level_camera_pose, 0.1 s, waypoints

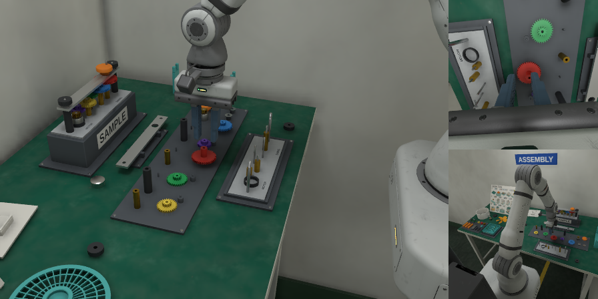R -22 485 813, 1 100 0, -96 1 28, 24. Base. Camera 568, 2 54 84, 100 -3 0
R495621453501600500404501528024 B500500500

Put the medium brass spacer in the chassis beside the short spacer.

R475625456500600500404500528024
